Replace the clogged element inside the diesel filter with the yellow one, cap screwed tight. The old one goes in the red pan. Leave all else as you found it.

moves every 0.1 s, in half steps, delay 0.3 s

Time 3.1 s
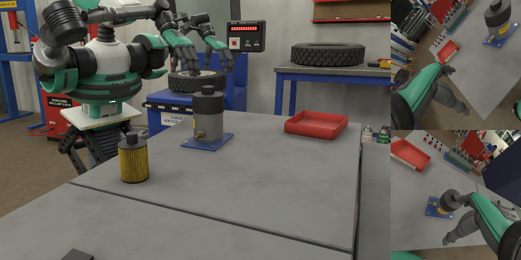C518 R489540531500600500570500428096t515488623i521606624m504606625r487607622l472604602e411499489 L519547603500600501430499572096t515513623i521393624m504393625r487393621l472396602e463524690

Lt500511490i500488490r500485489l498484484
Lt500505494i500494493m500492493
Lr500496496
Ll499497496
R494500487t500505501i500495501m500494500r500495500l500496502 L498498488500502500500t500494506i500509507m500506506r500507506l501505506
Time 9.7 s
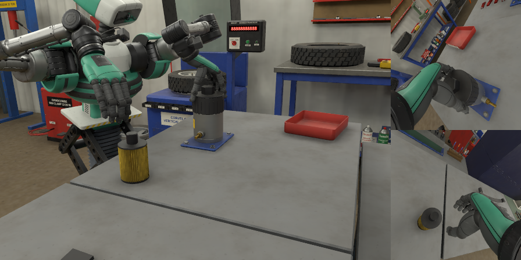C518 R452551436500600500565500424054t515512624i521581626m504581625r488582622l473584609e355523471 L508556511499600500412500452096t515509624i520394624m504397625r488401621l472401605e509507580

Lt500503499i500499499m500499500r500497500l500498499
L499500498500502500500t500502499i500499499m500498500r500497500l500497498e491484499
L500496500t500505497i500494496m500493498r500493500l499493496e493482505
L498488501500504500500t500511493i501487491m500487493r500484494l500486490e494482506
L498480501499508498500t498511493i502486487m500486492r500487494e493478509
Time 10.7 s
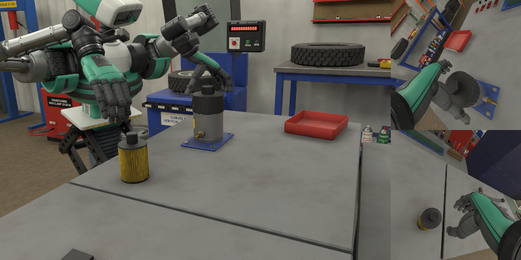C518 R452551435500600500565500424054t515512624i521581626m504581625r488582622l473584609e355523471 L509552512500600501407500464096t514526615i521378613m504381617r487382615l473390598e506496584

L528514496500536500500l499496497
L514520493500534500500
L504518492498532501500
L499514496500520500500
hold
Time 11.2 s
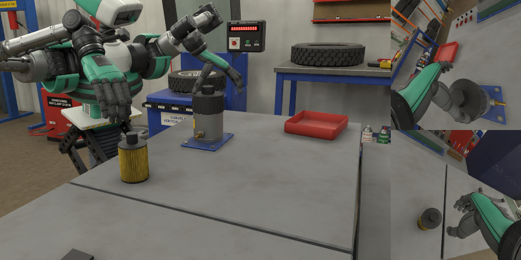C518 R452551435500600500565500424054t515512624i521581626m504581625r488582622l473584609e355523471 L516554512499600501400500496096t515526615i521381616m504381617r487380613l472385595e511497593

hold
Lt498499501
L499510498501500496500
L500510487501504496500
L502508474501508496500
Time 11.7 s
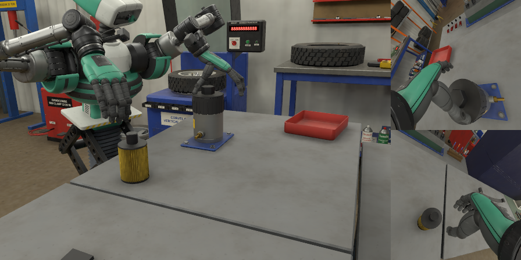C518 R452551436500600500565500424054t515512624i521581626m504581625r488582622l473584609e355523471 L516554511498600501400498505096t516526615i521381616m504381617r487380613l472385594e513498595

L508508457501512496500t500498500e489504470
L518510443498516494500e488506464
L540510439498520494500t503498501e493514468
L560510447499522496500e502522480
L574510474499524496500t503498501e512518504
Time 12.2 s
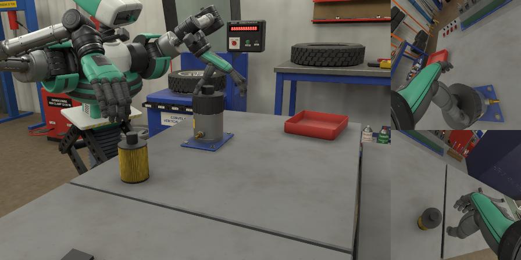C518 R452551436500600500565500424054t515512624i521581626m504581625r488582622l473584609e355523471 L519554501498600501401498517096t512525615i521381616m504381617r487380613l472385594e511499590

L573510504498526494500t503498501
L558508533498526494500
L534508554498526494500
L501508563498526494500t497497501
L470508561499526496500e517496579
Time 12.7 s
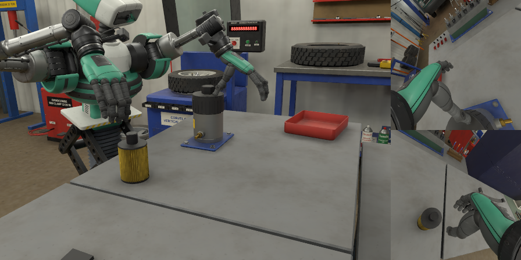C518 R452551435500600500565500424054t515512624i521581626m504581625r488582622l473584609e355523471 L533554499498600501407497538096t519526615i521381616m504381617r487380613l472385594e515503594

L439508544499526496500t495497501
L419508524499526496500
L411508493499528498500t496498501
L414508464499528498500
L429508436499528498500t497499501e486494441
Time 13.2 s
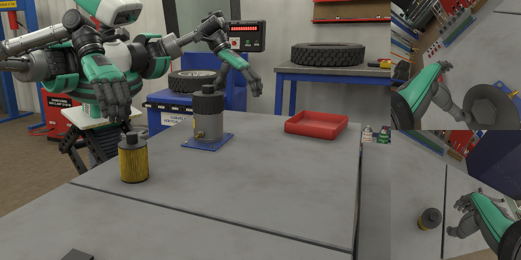C518 R452551436500600500565500424054t515512624i521581626m504581625r488582622l473584609e355523471 L524553511499600500419499559096t517525615i521381616m504381617r487380613l472385594e519503610

L450510418499526498500e482498430
L482508411497526499500t502499501e484510429
L512508413496526499500t503499501e489518443
L541508431495526498500t504499501
L559510456495526498500
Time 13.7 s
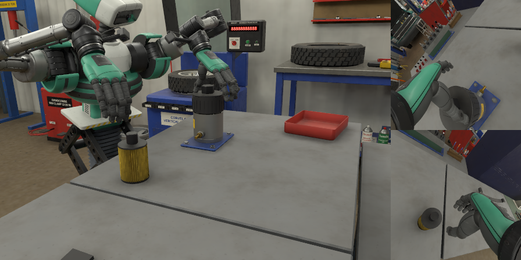C518 R452551436500600500565500424054t515512624i521581626m504581625r488582622l473584609e355523471 L509553495499600502437497577096t511525615i521381616m504381617r487380613l472385594e516503596

L564510490495524498500t503498501
L562508519495524498500
L546508546495526498500
L522508564497526499500t496498501
L488508574497526499500t495498501e524512581
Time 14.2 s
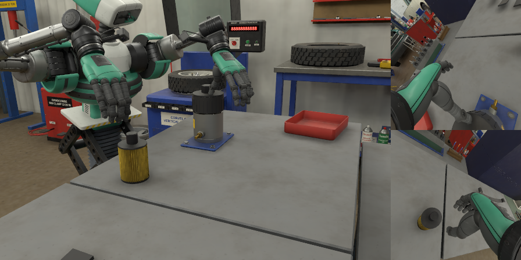C518 R452551435500600500565500424054t515512624i521581626m504581625r488582622l473584609e355523471 L522553487499600502457498590096t519526615i521381616m504381617r487380613l472385594e517509593

L457508570497528499500t494498501e516504575
L429508552497528499500
L411510529498526501500t495498501
L406508499498526501500
L410508472498528501500
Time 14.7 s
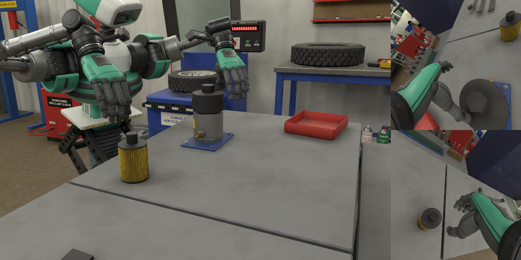C518 R452551436500600500565500424054t515512624i521581626m504581625r488582622l473584609e355524471 L516553503500600501481499598096t515525615i521381616m504381617r487380613l472385594e522511610

L426508445497528503500t503498501e489500438
L449508427497526503500t505498501e483500427
L483508421496526501500
L513510428496526501500t504498501
L541510448496526501500
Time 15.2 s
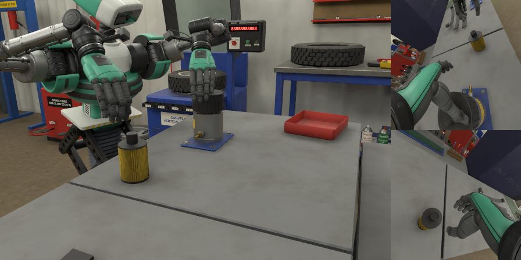C518 R452551436500600500565500424054t515512624i521581626m504581625r488582622l473584609e355523471 L497553495500600502506498600096t512525615i521381616m504381617r487380613l472385594e520510599

L556510472496526501500t502497502
L561510506496526501500
L559510537496526501500t497497502
L542510566496526501500t496497502e527518558
L518510581496526501500t495497501e529518570
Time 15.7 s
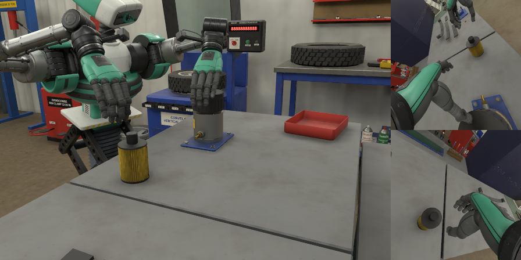C518 R452551435500600500565500424054t515512624i521581626m504581625r488582622l473584609e355523471 L506552484500600502530498595096t519526615i521381616m504381617r487380613l472385594e518517588

L490510575497524503500e524516568
L471510563499520503500t495496501
L466510542499516503500
L471510525499512504500t498498501
L481510513
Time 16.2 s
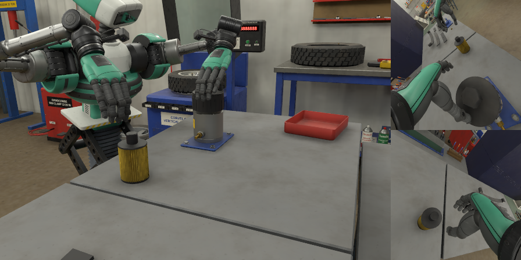C518 R452551436500600500565500424054t515512624i521581626m504581625r488582622l473584609e355523471 L508552501501600501550498587096t514525615i521381616m504381617r487380613l472385594e523519602

Lt504498502
Lt506499502
Lt507499501
Lt507498501
hold
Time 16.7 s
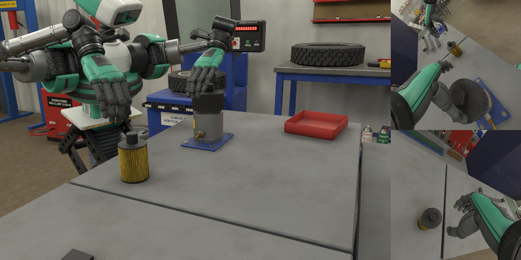C518 R452551436500600500565500424054t515512624i521581626m504581625r488582622l473584609e355523471 L504552505501600502554498584096t510525615i521381616m504381617r487380613l472385594e524520604

L500506506497502503500t504496502i500503502m500503502r500504503l500504503
L506494517497514503500t502495503i500504503m500504503r500505503l500505504
L514488529497524503500t501495503i500504503m500504503r500505503l500505504
L523496534498530505500i500504503m500504503r500505503l499506504
L521508531499536503500i500505503m500505503r500504503l500508505
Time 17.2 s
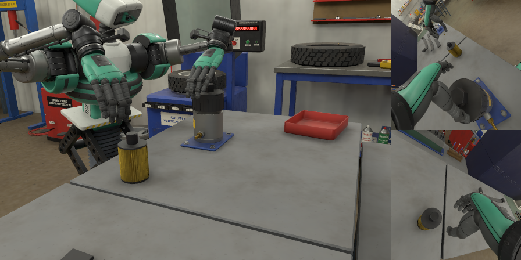C518 R452551435500600500565500424054t515512624i521581626m504581625r488582622l473584609e355523471 L504552506501600501558498581096t515523617i521384618m504383619r488383616l472390598e524520605

L509522520501538502500t500498501i500505503m500505503r500504503
L497528510500536500500t500498501i500505503m500505503r500505503l500505502e499512484
L495518504500528500500t500497502i500505503m500505503r500505503l500504502e497506486
L498504501500518500500t500496503i500506503m500505502r500506502l500505502e497500484
L500500500500510500500t500496503i500501501m500505501r500506501l500505502
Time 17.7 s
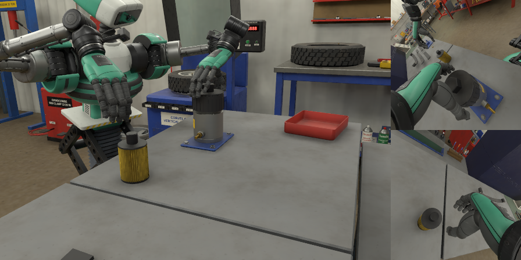C518 R452551435500600500565500424054t515512624i521581626m504581625r488582622l473584609e355523471 L507555512500600500581500559096t515519619i521390622m504390623r488390620l473401605e524525605

L501500502500500500500t500494502m500505500r500505500l500505502
L501502502502492499500t500493502m500505500r500504500l499506501
L503502501502482499500t500499500m500505500r500504500
L502500499500466500500m500505500r500504500l499504500
L500500500500446500500t500490503i499505502m500501501r500502500l500491497
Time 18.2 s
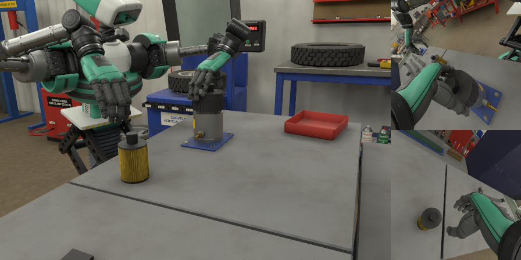C518 R452551435500600500565500424054t515512624i521581626m504581625r488582622l473584609e355523471 L507555512500600501584500555096t515512623i521392623m504398625r488399622l473413610e524525603

L502500499502424499500t500465504i499516505m500507501l500487496e505478556
L502500499502406499500t502444498i499528505m500514500
L499500498500398500500t503434492i498536505m500520499
L498502494501398502500i498536505m501522499r500509501
L497502492503398501500m501524499r500511501
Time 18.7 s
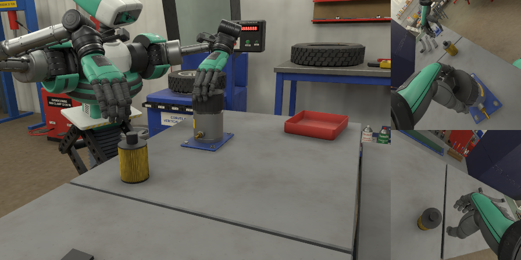C518 R452551436500600500565500424054t515512624i521581626m504581625r488582622l473584609e355523471 L507555512500600501543499590096t516506624i522393624m504398625r488401622l472403606e525521614

L499504492504398501500e486450477
L501504491504398501500t501439491r501510501
L501506491504396501500
L504506492506396500500e474458420
L504506494507396502500
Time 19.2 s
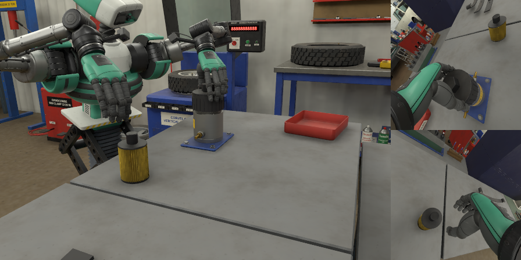C518 R452551436500600500565500424054t515512624i521581626m504581625r488582622l473584609e355523471 L507555512499600499444500583093t516505624i523395624m503398625r487402622l472402605e522511615

L504508499507396502500e461468408
L504508499507396502500e460480410
L503510501507396502500e453480413
L503510501505402502500e443470422
L501510502505420502500e443466439
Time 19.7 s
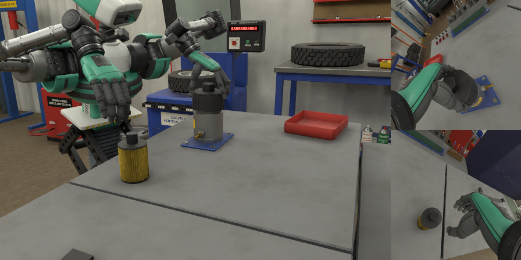C518 R452551436500600500565500424054t515512624i521581626m504581625r488582622l473584609e355523471 L508554510500600499401500512093t514506624i523396625m503399625r487402622l472402605e514502594

L501506502505442502500i496533504m502522499r502509501e454474459
L501498502503470503500
L501492502
L499492503
hold
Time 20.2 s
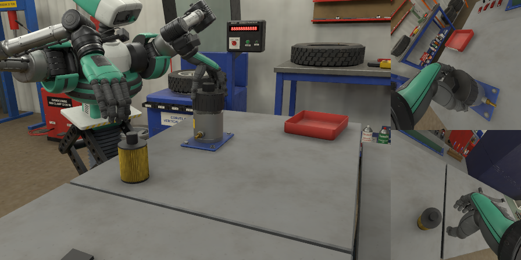C518 R452551435500600500565500424054t515512624i521581626m504581625r488582622l473584609e355523471 L509553511501600500412501452094t515505624i522395624m503398625r487402622l472402605e502495581

hold
hold
hold
L498476501
L501454502t500440491m502524499e487480506
L509440507500510500500e482462521
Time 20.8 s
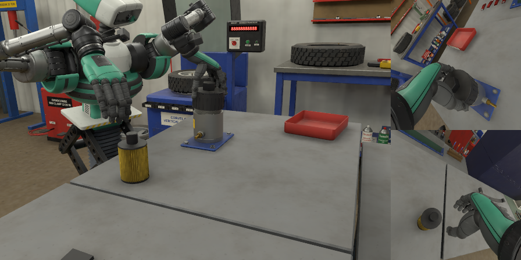C518 R452551435500600500565500424054t515512624i521581626m504581625r488582622l473584609e355523471 L509553511500600500412500452093t516505624i522395624m503398625r487402622l472402605e502495581

L520440514500522500500e490460537
L529456522500530500500e509472550
L533480527499534498500
L535494528499536498500
L534498526500538500500
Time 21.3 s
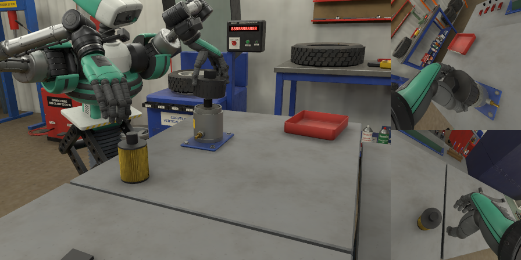C518 R452551435500600500565500424054t515512624i521581626m504581625r488582622l473584609e355523471 L511541513499600501408500461092t514505624i522396625m503398626r487402622l472402605e501487588

L534498526498538501500
L535498526498536501500
L535498528499536498500
L534498526499536498500
L535498526500536500500
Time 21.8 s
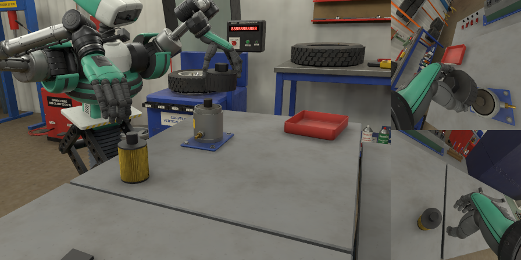C518 R452551435500600500565500424054t515512624i521581626m504581625r488582622l473584609e355523471 L521540520499600501400500494093t514505624i522396625m503398626r487402622l472402605e509489604

L535498526500536500500t504440492i496532504m503523499r503510501
L535500528497536499500
L535500528497538499500
L535502526500538500500
L532506525500536500500
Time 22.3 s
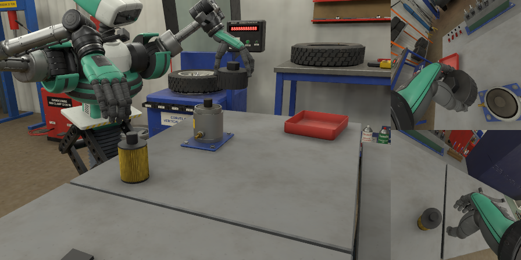C518 R452551435500600500565500424054t515512624i521581626m504581625r488582622l473584609e355523471 L531540527500600500405500531093t515505624i522395624m503398626r487402622l472402605e515495620

L531510523500536500500
L531512523499536498500
L529514524497536499500
L527516522498536501500
L526524521500536500500t500440492i495532504r503509501e500528532
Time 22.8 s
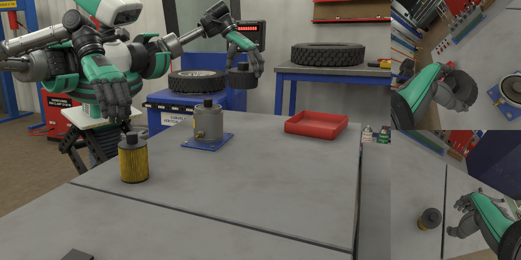C518 R452551435500600500565500424054t515512624i521581626m504581625r488582622l473584609e355523471 L539542533500600501419499559093t516506624i522396625m503399626r487403622l472402605e519505634

L523530517500536500500e499524528
L520538514499538498500
L517548513499538498500
L510568511500536500500
L505582507500536500500
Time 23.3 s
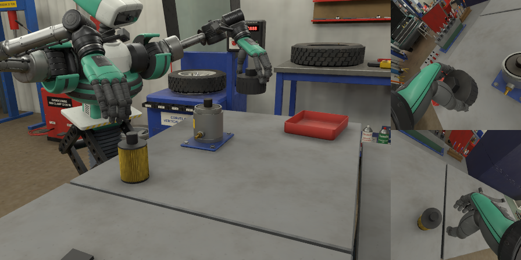C518 R452551435500600500565500424054t515512624i521581626m504581625r488582622l473584609e355523471 L545548538499600500443499582094t516505624i521395625m503398626r487402622l472402605e519513642

L501590502500536500500
L500588500500534500500
L500578500500524500500e503516497
L501564502499512498500e501510497
L498546501e502508499
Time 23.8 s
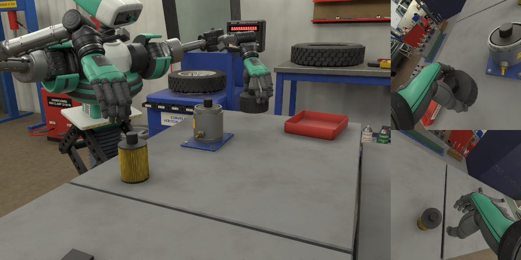C518 R452551435500600500565500424054t515512624i521581626m504581625r488582622l473584609e355523471 L547571540499600501478499597093t514505624i521396625m503399626r487402622l472402605e521522644

L496532501e502508499
L500512500
hold
hold
hold
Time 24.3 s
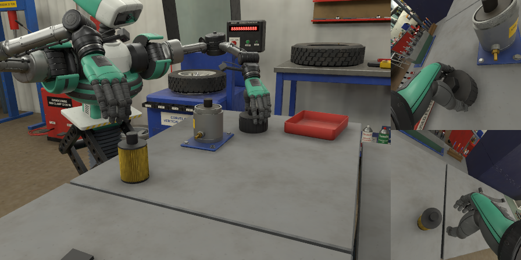C518 R452551435500600500565500424054t515512624i521581626m504581625r488582622l473584609e355523471 L547582540500600501483499599094t514505624i521395625m503398626r487402622l472402605e521524644

L499500503t500469501i497516503m502512500r502504500
Lt501500500i500501500m500500501r500500501
Lt500501500i500499500m500499500r500499500l500499499
L500498500500498500500t500501500i500499500m500498500r500498500l500498499
Lt500500501i499499500m500498500r500498500l500497498
L499494498t500500501i499499500m500497500r500497500l500496498
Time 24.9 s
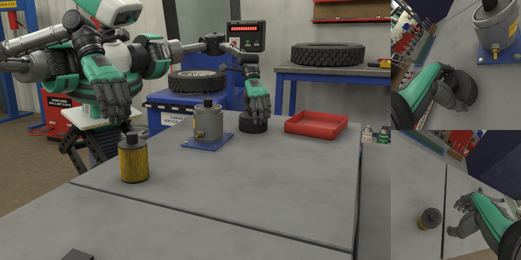C518 R452551435500600500565500424054t515512624i521581626m504581625r488582622l473584609e355523471 L547582540500600500483500599096t515508624i522395624m503397626r487401623l472402605e521524644

L500476500t500507497i500494496m500492496r500491498l500490494
L500452500t500509496i500492495m501492496r500490497l500489493
L500426500501498502500t500507496i500496497m501495497r500492497
L497406499t500502499i500501501l500498498
L492396494500498500500t500499500i500503502e495466493
